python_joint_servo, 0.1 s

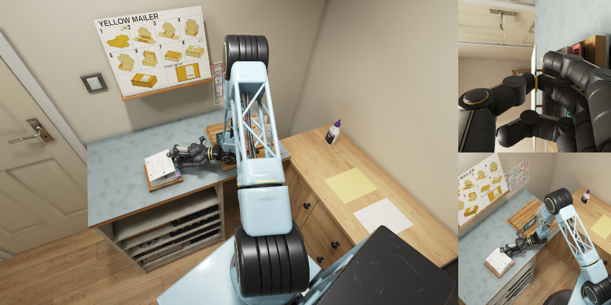R joints 34 60 5 118 103 74 -3, 698 -66 96, 69 69 -20, -9 -19 -98, 0, tips 0 -10 174, 30 19 178, 0 10 175, -30 -25 119. Torso joints 617. Camera 1 154 906, 51 -41 -76, -63 -78 0
arm.servo_j([0.597, 1.048, 0.081, 2.056, 1.791, 1.290, -0.045])
arm.gripper.move(0.000)
arm.move_thumb(0.000, -0.010, 0.174)
arm.move_index(0.030, 0.019, 0.178)
arm.move_middle(0.000, 0.010, 0.175)
arm.move_ring(-0.030, -0.025, 0.119)
torso.move(0.617)

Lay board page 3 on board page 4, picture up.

arm.servo_j([0.579, 1.025, 0.071, 2.068, 1.807, 1.252, -0.058])
arm.move_thumb(0.000, 0.005, 0.167)
arm.move_index(0.030, 0.018, 0.178)
arm.move_middle(0.000, -0.010, 0.165)
